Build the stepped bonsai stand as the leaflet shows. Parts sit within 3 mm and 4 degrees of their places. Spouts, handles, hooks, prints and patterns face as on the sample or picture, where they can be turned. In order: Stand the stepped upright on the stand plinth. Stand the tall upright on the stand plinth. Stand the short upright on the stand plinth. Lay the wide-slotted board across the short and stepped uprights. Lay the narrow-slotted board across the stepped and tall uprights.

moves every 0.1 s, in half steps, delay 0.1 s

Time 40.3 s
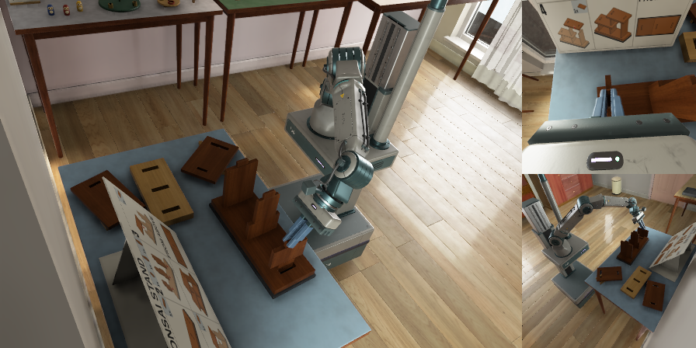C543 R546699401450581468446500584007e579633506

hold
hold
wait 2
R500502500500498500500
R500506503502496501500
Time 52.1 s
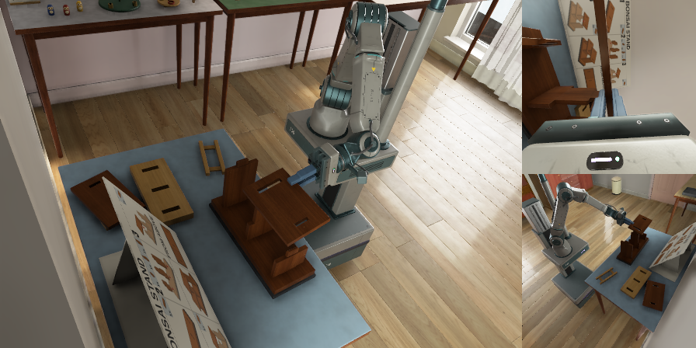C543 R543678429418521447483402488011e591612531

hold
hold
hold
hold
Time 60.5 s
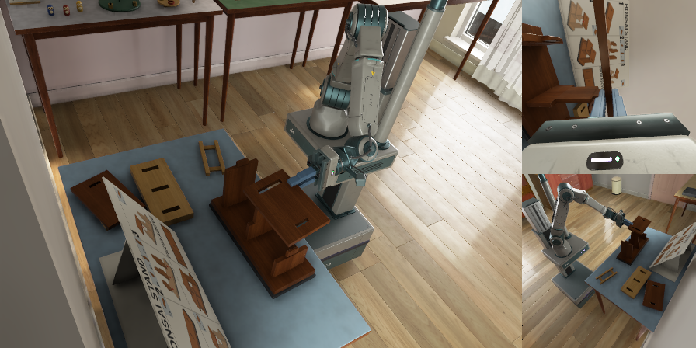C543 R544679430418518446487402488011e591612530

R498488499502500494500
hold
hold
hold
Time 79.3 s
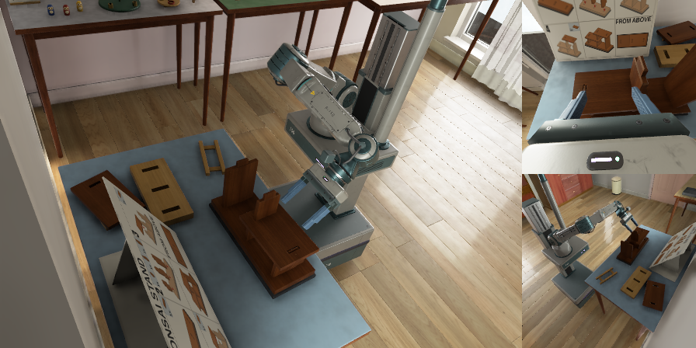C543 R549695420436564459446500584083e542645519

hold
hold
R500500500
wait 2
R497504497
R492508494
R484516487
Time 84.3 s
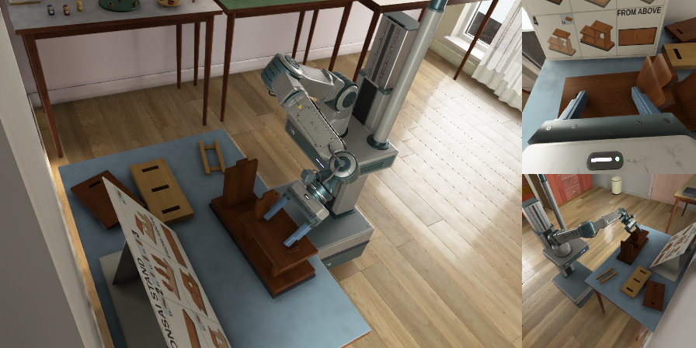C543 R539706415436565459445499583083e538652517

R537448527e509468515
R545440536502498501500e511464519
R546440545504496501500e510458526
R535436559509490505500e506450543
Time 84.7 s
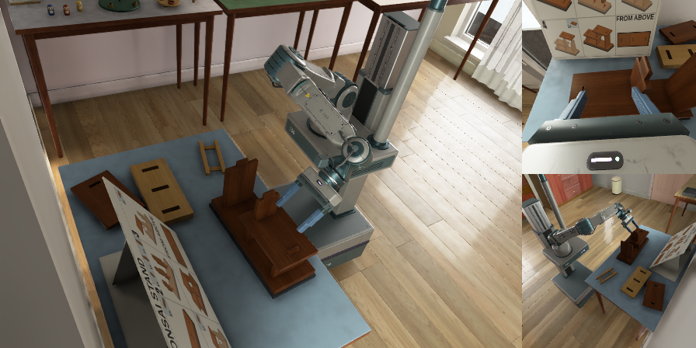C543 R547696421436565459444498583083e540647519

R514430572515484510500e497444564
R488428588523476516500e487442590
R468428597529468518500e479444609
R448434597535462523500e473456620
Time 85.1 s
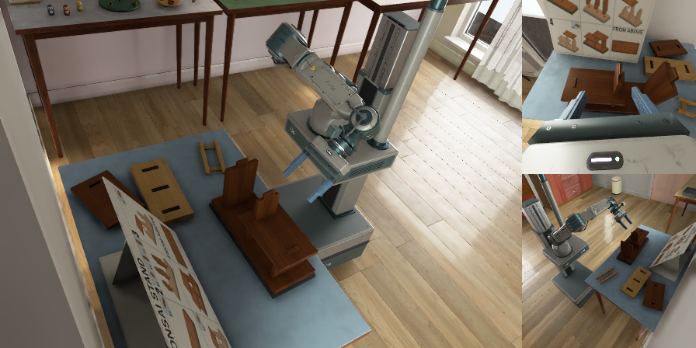C543 R549682436437565458434484574083e539636532

R428440586537458527500e472470618
R408450567541454533500e469488609
R392458552542452537500e470502599
R379466539544448538500e470514589
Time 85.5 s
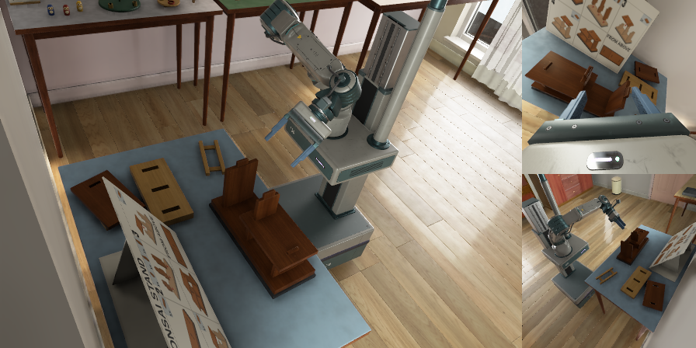C543 R534670452438564455422455543083e534629555

R373470534544448541500e471518581
R371470533545448543500e474520574
R373470531545448543500e477522566
R384472530541452541500e482522555
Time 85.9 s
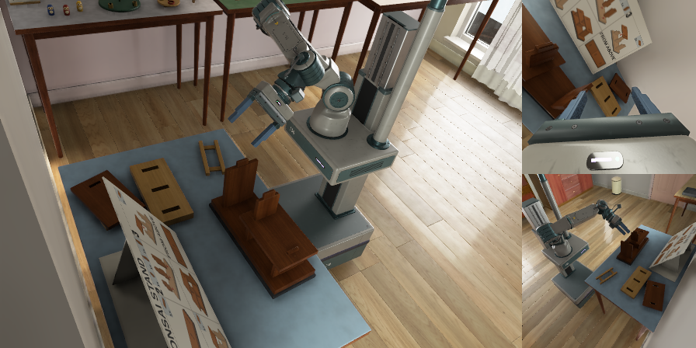C543 R509664459437560451432427498083e528633571

R399474527535460536500e485520544
R428482519524472527500
R456488511516482518500
R479496504
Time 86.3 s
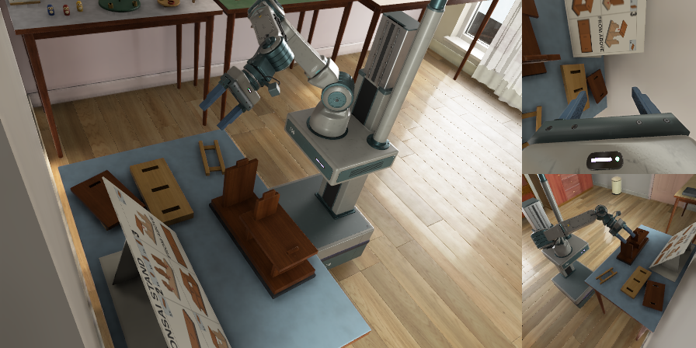C543 R490659464437558448453418466083e525637581

hold
R499500502500500500500
hold
R500500500
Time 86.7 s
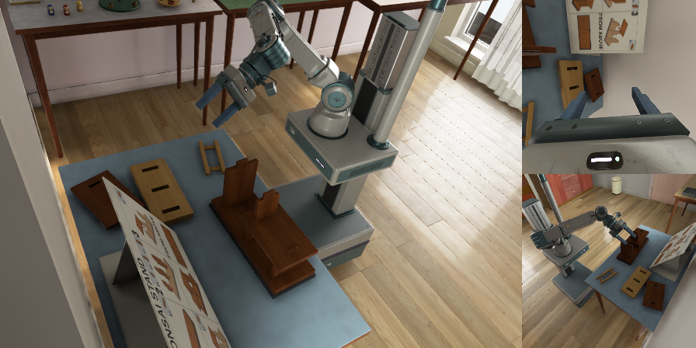C543 R489659464437557448456418463083e525637582

R500504497
R498514496504498498500
R492532494508496493500e496502492
R486554489512492489500e497502488
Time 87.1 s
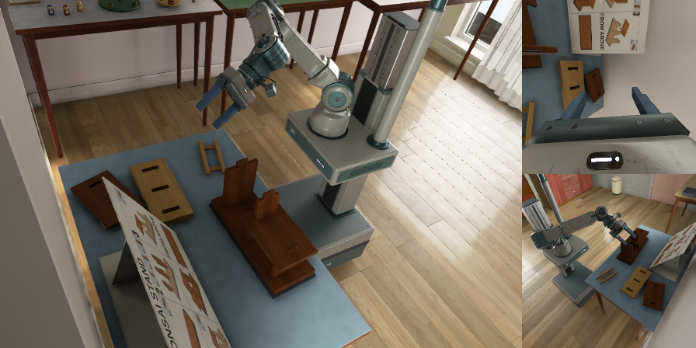C543 R488660464438559448456419462083e524637581

R481576485515488484500e497504482
R477594484518486481500e496506476
R468606485519486477500e494506472
R463610486514484476500e494508469
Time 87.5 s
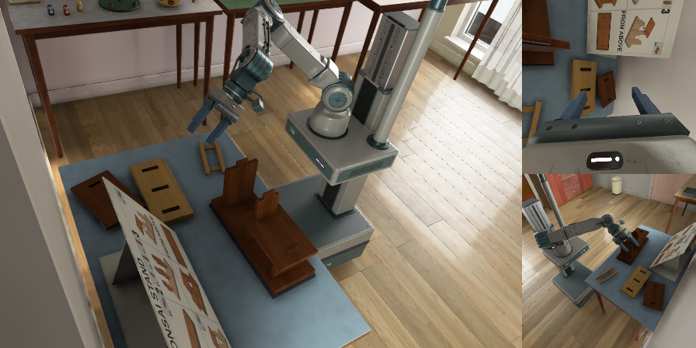C543 R484677461449571450450429450083e524638578

R456610491512486476500e493508467
R447606496506488479500e495510465
R437594498503490484500e496508463
R422582504499494489500e498508465
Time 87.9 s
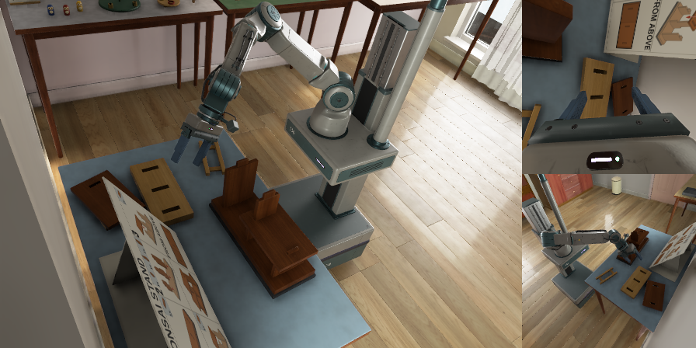C543 R475699459466581452445441440083e522640571

R412566511494498495500e498506465
R405552516493502502500e499506469
R400534522492504509500e500506472
R398518525492506514500e501504473
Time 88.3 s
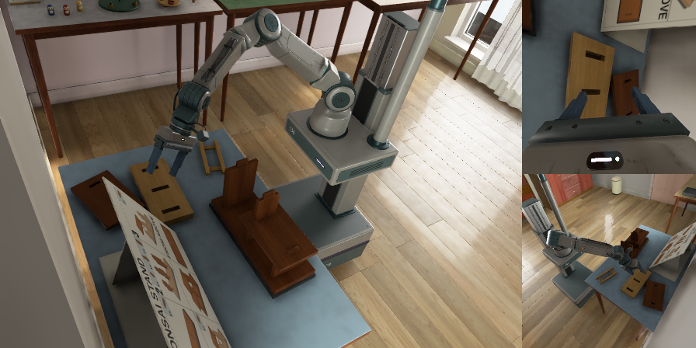C543 R457712461468580449445441442083e522641564

R402506529491506518500e503502477
R412498530494506521500e503502480
R427492526496506517500e504502483
R444490522499506514500e503500487
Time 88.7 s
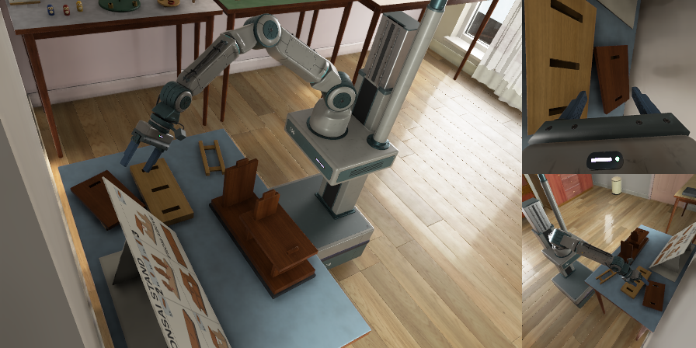C543 R438713467457573447450431447083e522643559

R462490516498504512500e502498491
R481494508
hold
hold
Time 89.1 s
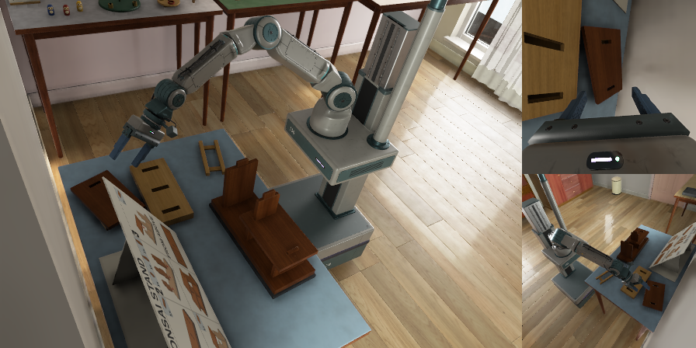C543 R432712470451569447453428449083e522643558

hold
R500508500500500500460
R498516499500500500460
R494532495500500500471
R492542491
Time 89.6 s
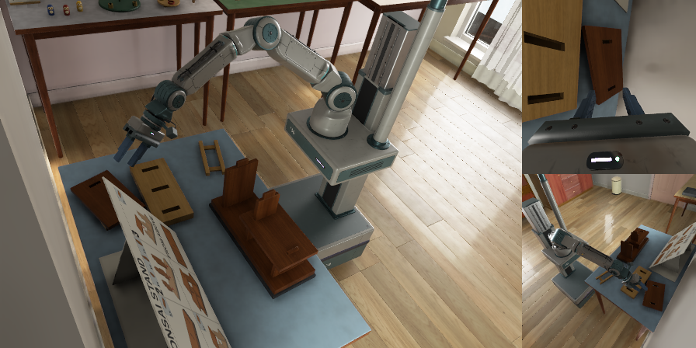C543 R432713470451569447453428449043e522643557

R489552488
R486554486502498501500
R483546483
R484538482
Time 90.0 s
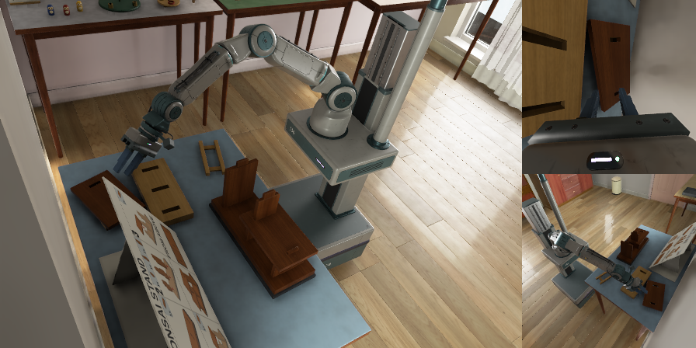C543 R429723468451569447454428448036e518649554

R485528483
R485522483
R487514484
R487510487
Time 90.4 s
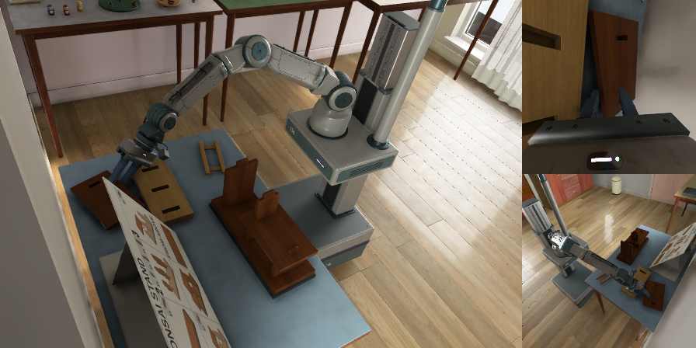C543 R426729464452570447454428448036e516657551

R492504491
R495502493
hold
hold
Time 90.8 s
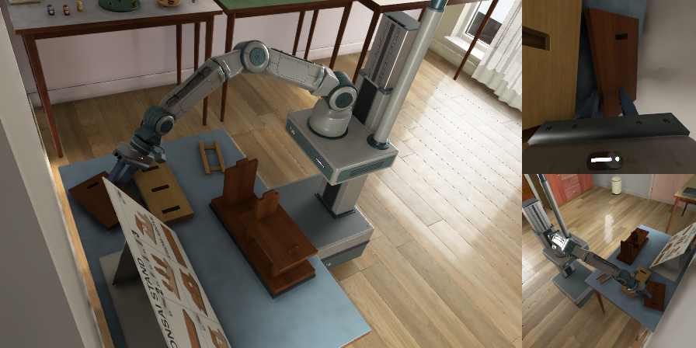C543 R425730462452570447454428448036e515660549

hold
R497504497
R497506495499498502500
R495504493496498502500
R492500491492498507500
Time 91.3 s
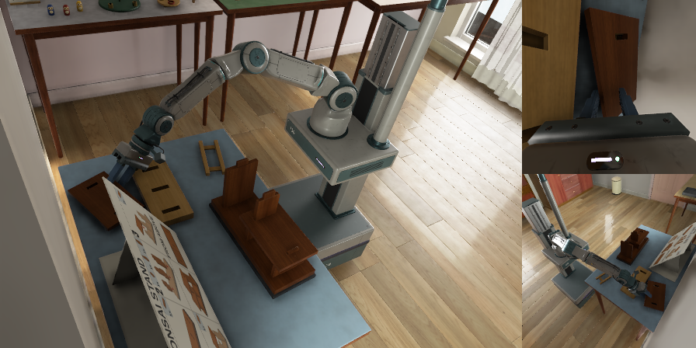C543 R424730462452569447455428447036e515660549

R488490486483498515500
R487478484474500523500
R486470486472500526500
R488466486473500524500
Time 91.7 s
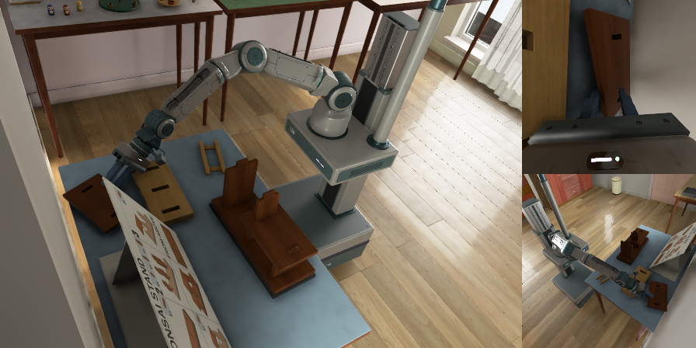C543 R422728459445557438463418457036e514661551

R490472490481500518500
R493480492487500510500
hold
hold
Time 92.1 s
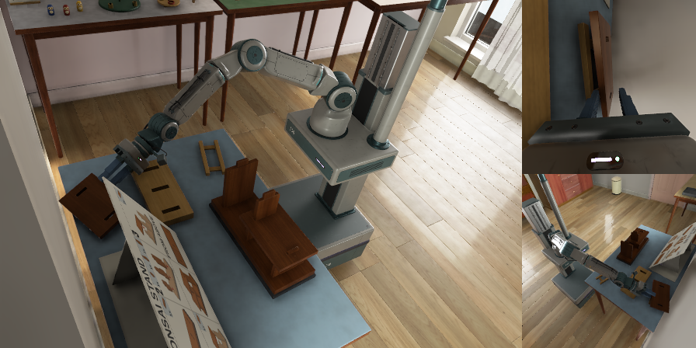C543 R420723457440543432473409467036e513661553

R500500500
hold
hold
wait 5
R500492497
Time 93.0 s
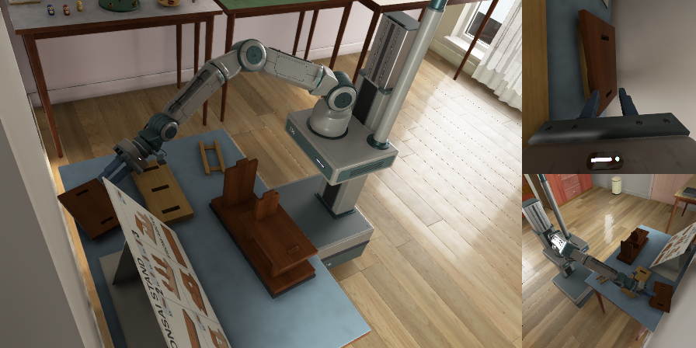C543 R420723457440542432473409468036e513661553

R498484493
R492484478
R486490463
R482500449
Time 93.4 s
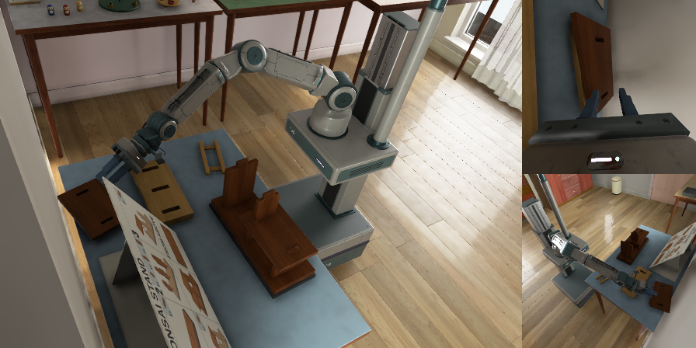C543 R419720454440542432473409468036e513661552

R480500445
R483506451
R486510460
R492514478
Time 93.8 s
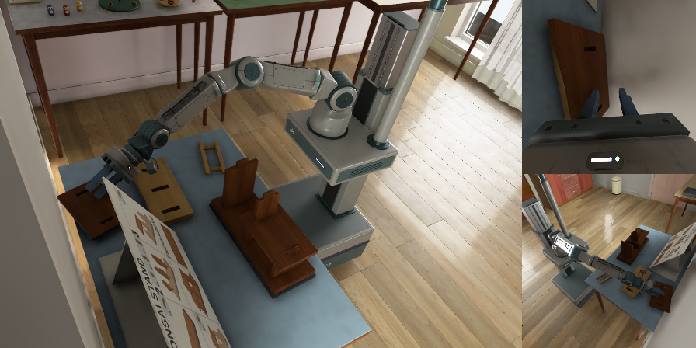C543 R416721444440543432472410467036e513671543

R495516493
R499514504
R501510511
R501512518
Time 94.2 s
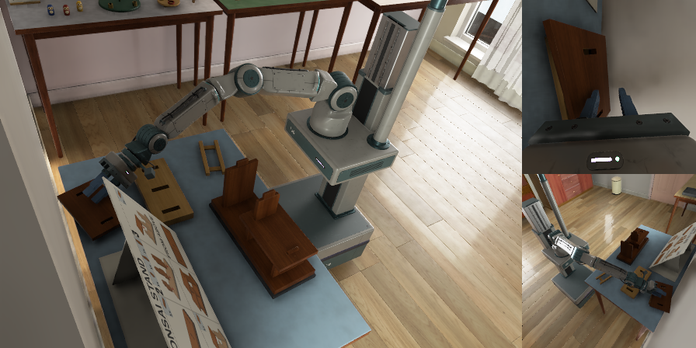C543 R415723443440542432473409468035e513676541

R501512521
R501512521
R501512521
R499512520
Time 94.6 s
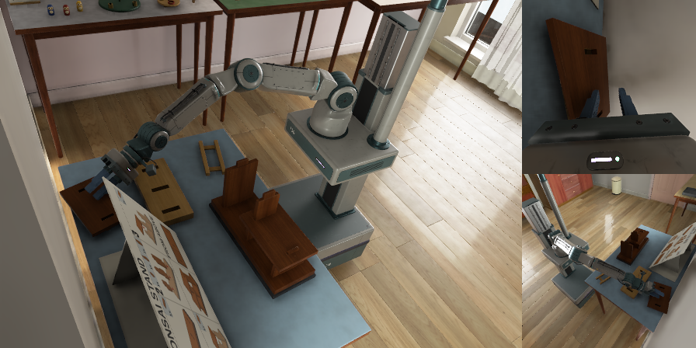C543 R415723447440541432473409468035e512674544

R500512513
R500512510
hold
hold
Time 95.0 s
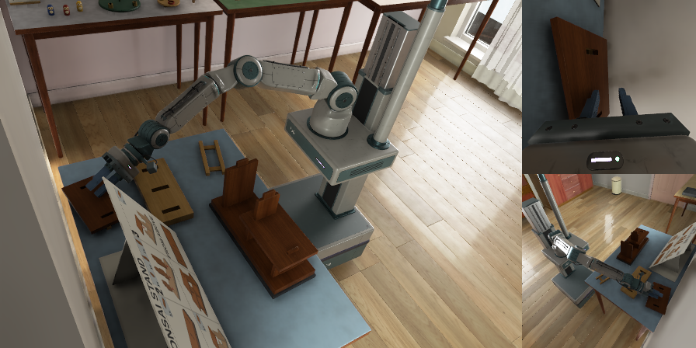C543 R415723448440541432473409469035e511672546

hold
R499512507503498500500
R500514510503494500500
R500514516504492498500
R500514523504490498500
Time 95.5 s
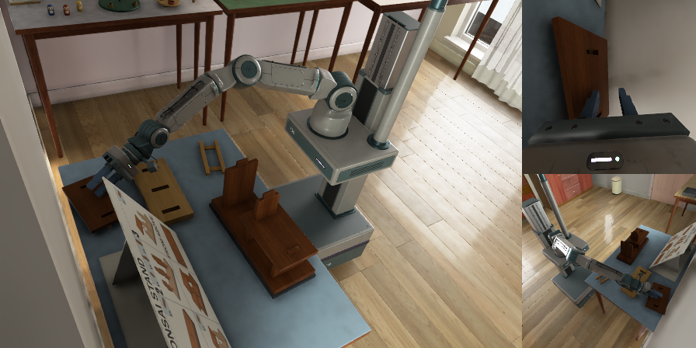C543 R415723449441541430475409468035e511673548

R500514523504488498500
R498514524503486497500
R500516523503488497500
R498516524503488500500
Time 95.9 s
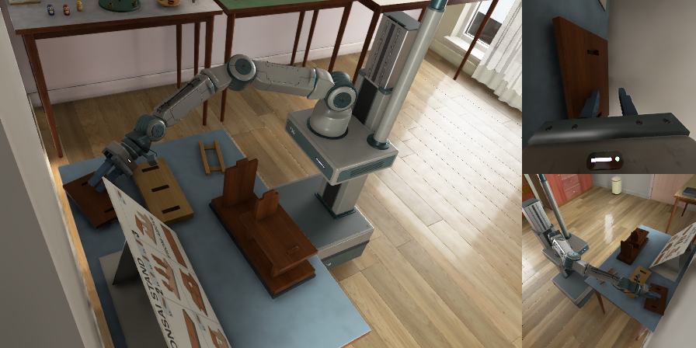C543 R415723453447541426477409466035e507679556

R500516523503488500500
R500516523504488498500
R499516520504490498500
R499514517504492498500
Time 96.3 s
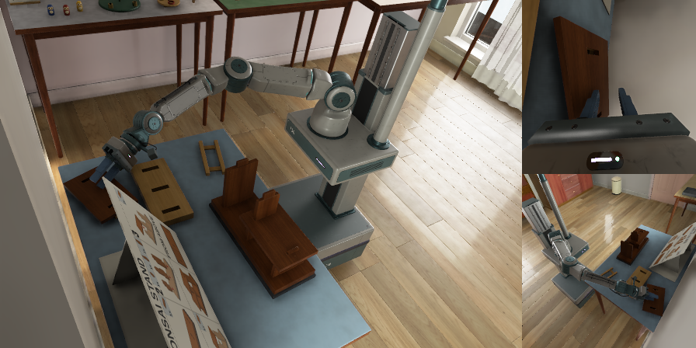C543 R415723456453541422480409465035e505685562

hold
hold
R497514503503498500500
hold
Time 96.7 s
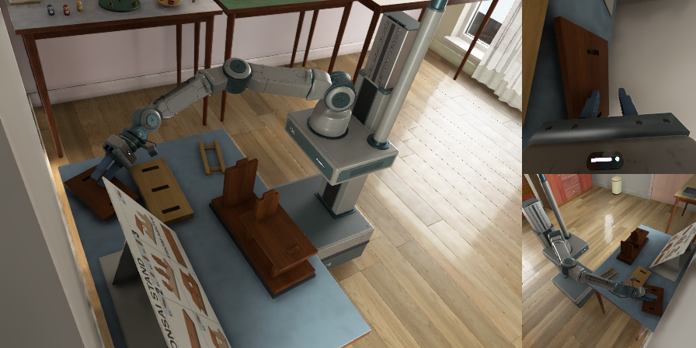C543 R415722458455541421480409464035e505687564

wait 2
R497510503
R499506504
R501494508503502500500
R503478518500504500500
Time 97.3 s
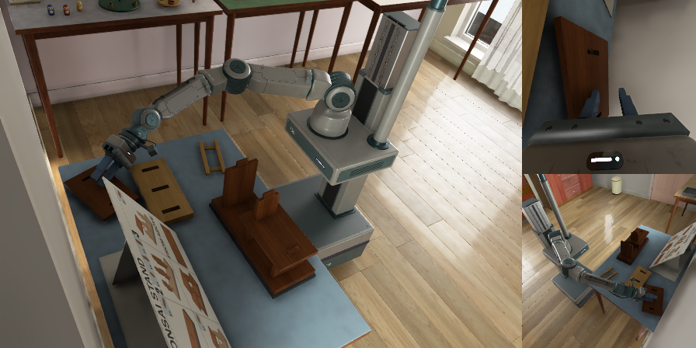C543 R415722458455541420481409464035e505687564

R507460539495508503500
R512452561489512507500
R515458584483520512500
R515470597479526514500
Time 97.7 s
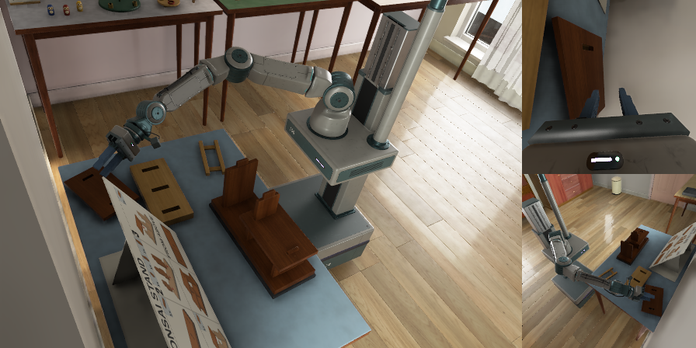C543 R416716465450537422481407468036e506678573

R509490597478528515500e526426557
R502506587478526515500e516462538
R497516562483520512500e506492525
R496514537490514510500e502502514
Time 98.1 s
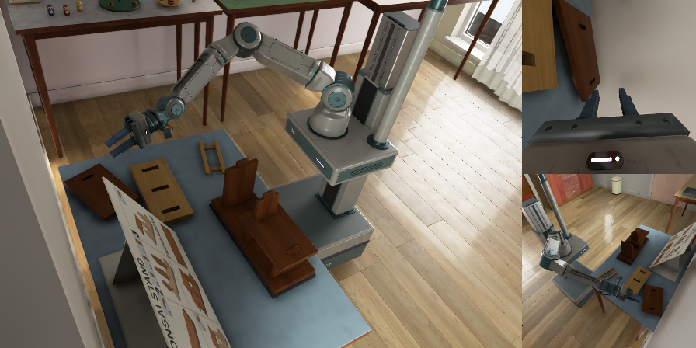C543 R418713484433520428486402485036e510663586

R495508516e497506503
hold
hold
R501500498
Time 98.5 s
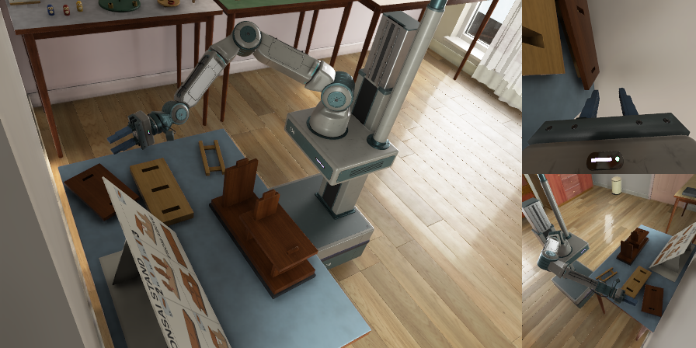C543 R418715489428514432490401490036e510664587

hold
hold
R500500500500500500540
R500500500500500500540
R500500500500500500532
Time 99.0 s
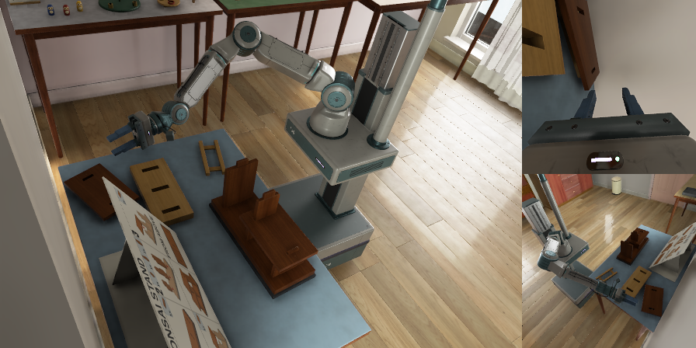C543 R418715488428514432490401490064e510664587

hold
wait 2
R498502499
R497506497500498500500
R492514494500492500500
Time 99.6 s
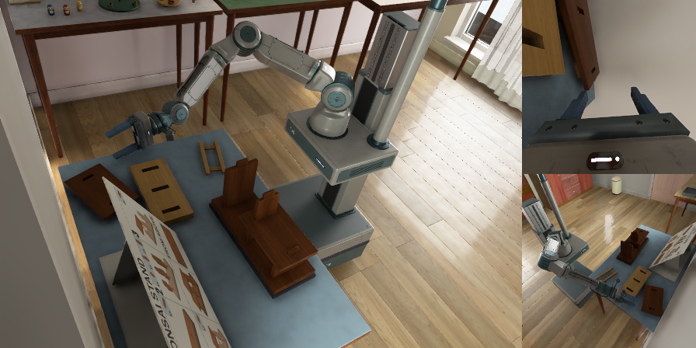C543 R418715488428514432490401490080e510664587

R488524490500488500500
R482530488501488498500
R481528482503488500500
R479522481502490501500
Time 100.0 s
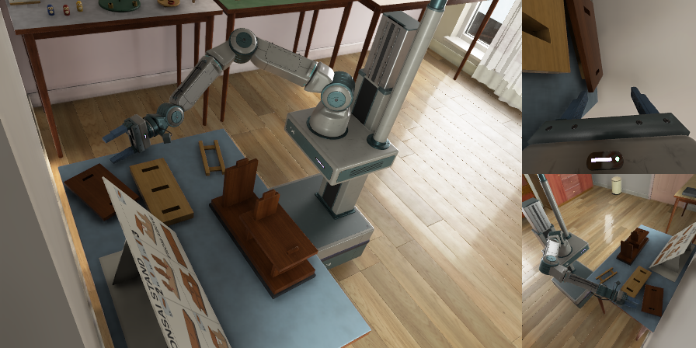C543 R415719486433515427490401489080e508673589

R478516480500492500500
R479508478
R480500477
R482500475
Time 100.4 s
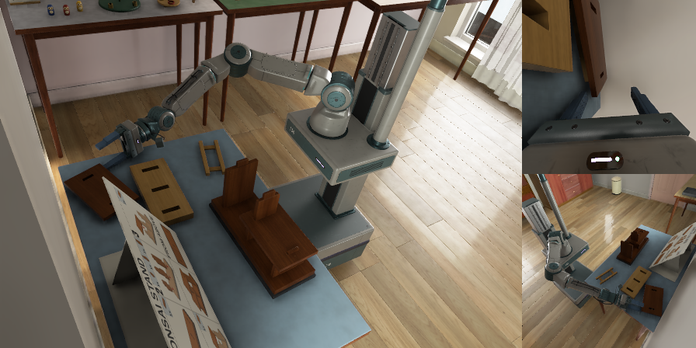C543 R411722483437515424491401488080e505686588

R482500475
R485500483
R492500488
R495500493
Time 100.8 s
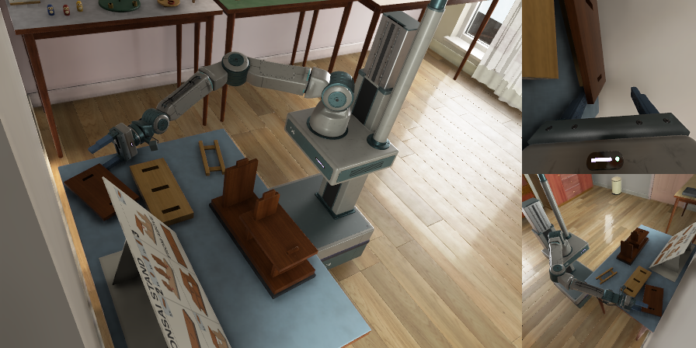C543 R408722478437515424491401488080e504692584

hold
hold
hold
R503500497
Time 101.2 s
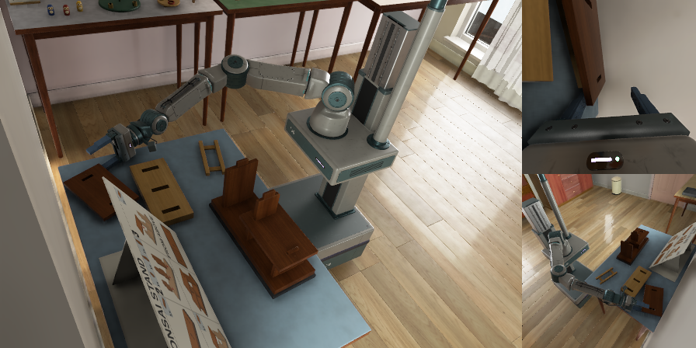C543 R407722477437515424491401488080e504694583

R503500493
R506500487
R507500485
R508500483
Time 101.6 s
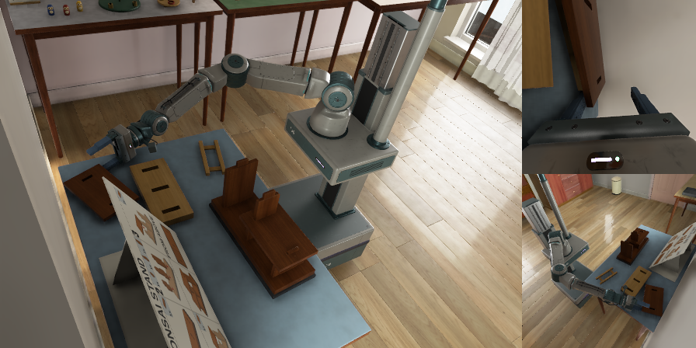C543 R407722476437515424491401488080e504692582

R507500485
R507500485
R507500488
R508500491
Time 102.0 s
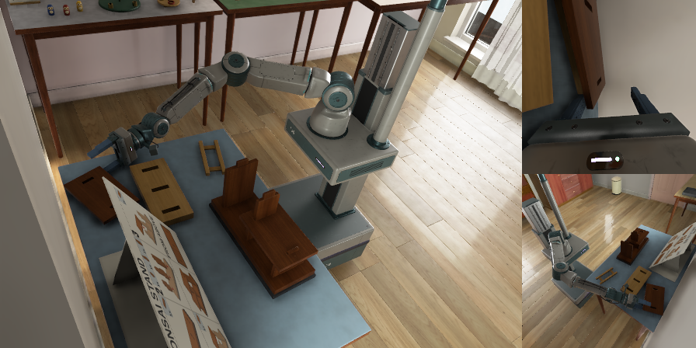C543 R409722473437515424491401488080e504689579

R506500492
hold
R501500496
R496500502500506500500
